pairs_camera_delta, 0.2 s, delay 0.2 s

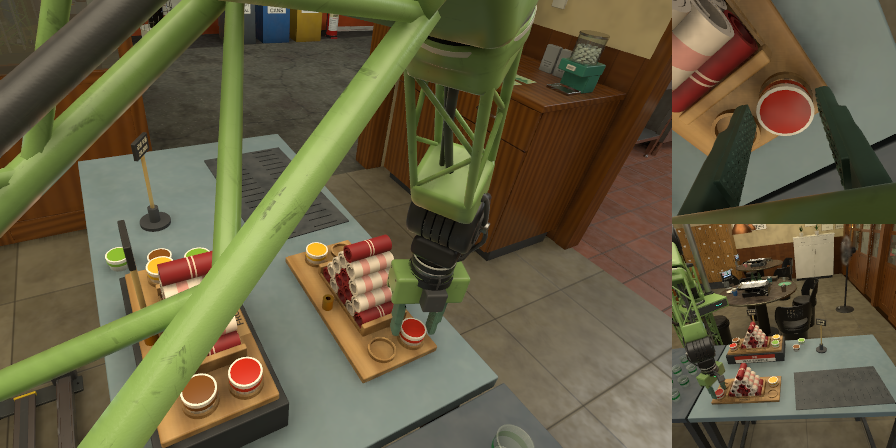R 129 177 715, -9 80 60, 99 1 14, 51. Base. Camera 595, 9 -80 -60

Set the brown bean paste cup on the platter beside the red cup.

position x=-43 y=-62 z=-28 rotation rx=+0.0 ry=+0.2 rz=+0.1 grip=+11 | base forward=+0 left=+0 turn_left=+0.0
